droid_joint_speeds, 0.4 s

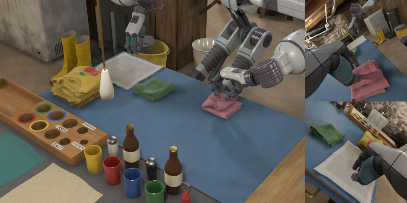R joints 119 41 -83 132 53 -83 71, 608 5 881, 0 0 -100, 94 35 1, 10, tips 21 43 153, 29 74 154, 6 73 154. L joints 58 94 -33 93 153 -74 -92, 569 533 874, 6 -35 -94, -20 91 -35, 23, tips 21 -36 153, 30 -80 154, 6 -79 154. Torso joints 291. Base. Camera 1669 1528 1805, -50 -67 -55, -79 62 -3

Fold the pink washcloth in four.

[0.00, 0.00, 0.00, 0.00, 0.00, 0.00, 0.00, 0.91, 0.000, 0.000, 0.000, 0.000, 0.000, 0.000, 0.000, 0.000, 0.000, 0.04, -0.04, 0.27, 0.22, -0.59, -0.03, 0.53, 0.87, 0.002, -0.011, 0.001, 0.000, 0.011, 0.000, 0.000, 0.009, -0.001, 0.000, 0.000, 0.000, 0.000]
